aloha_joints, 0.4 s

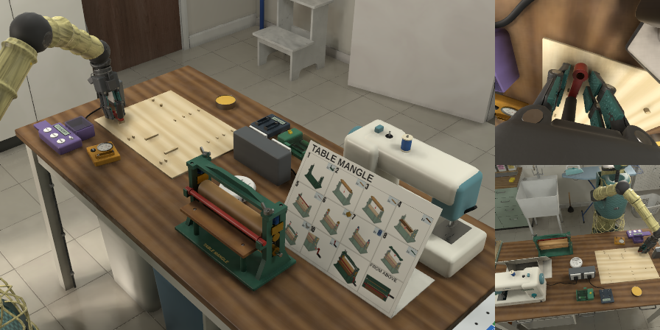R joints 131 -13 30 77 -30 -66 136, 796 110 34, -1 -26 -97, 100 -2 0, 35. Torso joints 448. Base. Camera -195 -1751 1204, 55 62 -57, 74 -67 -1
[2.286, -0.231, 0.518, 1.342, -0.515, -1.152, 2.381, 0.31, 0.448, 0.000, 0.000, 0.000]

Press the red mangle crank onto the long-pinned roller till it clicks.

[2.286, -0.232, 0.517, 1.343, -0.515, -1.150, 2.381, 0.00, 0.448, 0.000, 0.000, 0.000]
